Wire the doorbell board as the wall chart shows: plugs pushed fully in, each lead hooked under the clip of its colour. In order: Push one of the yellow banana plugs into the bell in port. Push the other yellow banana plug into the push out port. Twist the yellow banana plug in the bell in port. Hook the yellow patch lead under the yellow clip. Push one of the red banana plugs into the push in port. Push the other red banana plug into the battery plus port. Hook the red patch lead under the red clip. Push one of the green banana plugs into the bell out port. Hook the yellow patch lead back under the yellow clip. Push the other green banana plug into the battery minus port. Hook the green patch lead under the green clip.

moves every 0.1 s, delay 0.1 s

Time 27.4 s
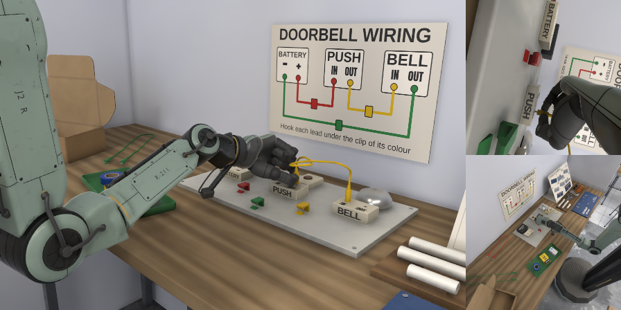C516 R536573471590542488519489598000t522543628i525566631m508554576r486551567e432563378

Rt499500500i501500500
Rt499499500i500501500
R500501500
Rt501499500i500500499
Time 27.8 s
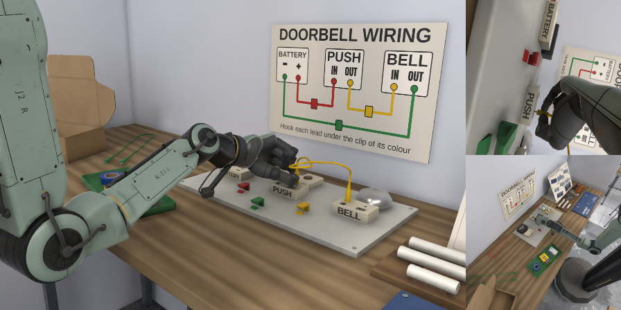C516 R536573471590543487519489598000t521542629i525567632m508554576r486551567e432563378

R500500500t501499500i500501500
Rt501495500i500505500m500500501r500500501
Rt501493500i499509499m500499506r500498506
Rt500495500m500499507r501497508
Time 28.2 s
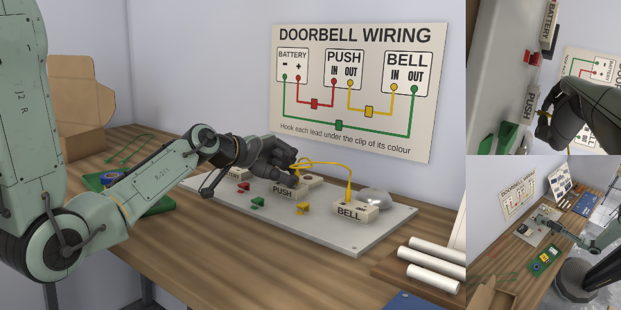C516 R536574470590543487519489598005t522538628i525571631m508554576r486551568e432563378

Rt500499500i499503499m500500507r501497508
R501499500502498503500t500502500m500500507r500499506
R503499499505496508500m500500507r500500504
R504498497506495509500t500502500r500500503
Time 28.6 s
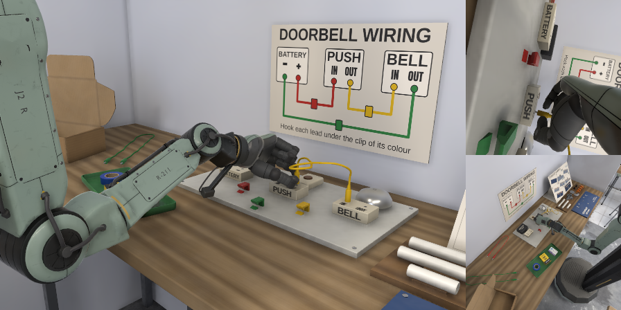C516 R536574471588546490517488598009t522536628i524576630m508553586r487548577e432563378

R503498498504496506500r500500502
hold
hold
Ri500499500
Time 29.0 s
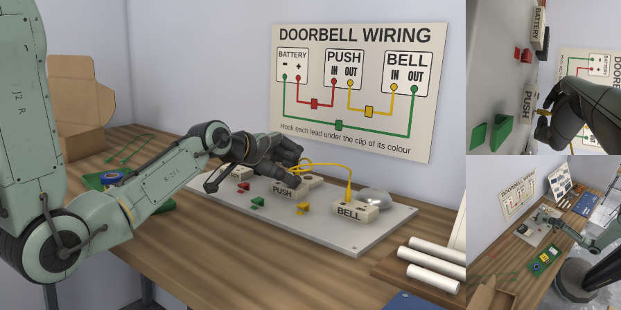C516 R537574470585553496514484598007t522538628i524576630m508553589r487548580e432563378

Rt500503500i500496500
hold
Rt500503500i500496500
Rt500503500i500496500
